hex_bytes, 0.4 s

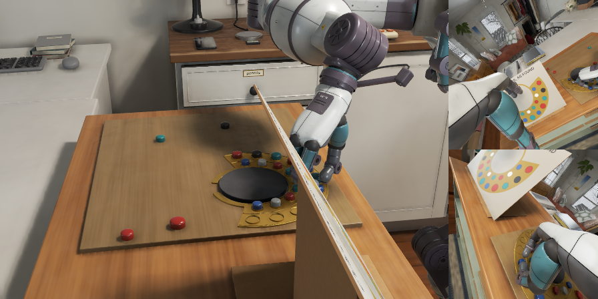R 148 454 811, 0 100 0, -74 0 -67, 5, tips 24 39 134, 27 73 136, 9 56 79. L 283 158 525, 0 100 0, 99 0 13, 119, tips 21 14 152, 30 -130 154, 6 -130 154. Base. Camera 479, -1 43 90, 100 2 0

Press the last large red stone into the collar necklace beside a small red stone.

6B3B5970E800800800D757FF78180D7F08957F68007E787B800800800800800800000800800800800800800800800800800800800
